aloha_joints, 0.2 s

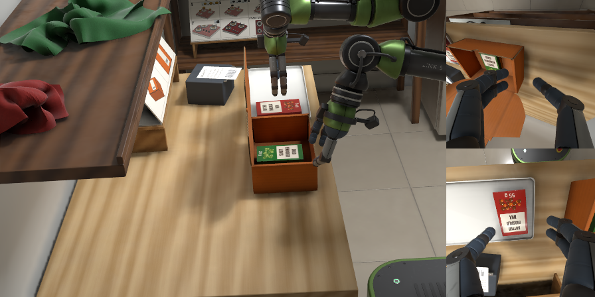R joints -8 2 96 -37 -101 -91, 476 -224 102, -1 6 -100, -3 100 6, 85, tips 0 -52 145, 12 50 147, -12 50 147. L joints -7 -20 122 -23 -85 -80, 409 179 135, 32 -34 -88, 12 94 -32, 40, tips 0 29 146, 12 -28 147, -12 -28 147. Torso joints 744. Base. Camera 525 1422 912, 6 -85 -52, -100 -2 -8
[-0.130, -0.352, 2.129, -0.393, -1.481, -1.401, 0.32, 0.000, 0.029, 0.146, 0.012, -0.028, 0.147, -0.012, -0.028, 0.147, -0.139, 0.044, 1.683, -0.651, -1.764, -1.581, 0.67, 0.000, -0.052, 0.145, 0.012, 0.050, 0.147, -0.012, 0.050, 0.147, 0.744, 0.000, 0.000, 0.000]

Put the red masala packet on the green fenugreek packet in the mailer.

[-0.128, -0.351, 2.129, -0.391, -1.480, -1.403, 0.32, 0.000, 0.029, 0.146, 0.012, -0.028, 0.146, -0.012, -0.028, 0.147, -0.084, 0.031, 1.670, -0.643, -1.695, -1.619, 0.68, 0.000, -0.052, 0.145, 0.012, 0.051, 0.147, -0.012, 0.051, 0.147, 0.744, 0.000, 0.000, 0.000]
